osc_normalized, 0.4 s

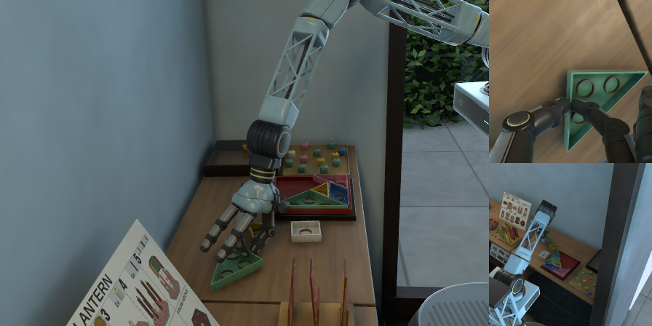R 801 309 833, 22 17 -96, 76 58 28, 0, tips 0 -12 175, 30 111 168, 0 8 177, -30 112 167. Base. Camera 762 1536 1551, 3 -93 -37, -100 0 -6

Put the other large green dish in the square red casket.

[-0.032, -0.071, 0.299, 0.000, 0.000, 0.000, 0.99, 0.000, 0.000, 0.000, 0.000, -0.003, 0.007, 0.000, 0.000, 0.000, 0.000, -0.066, 0.032, 0.000, 0.000, 0.000]
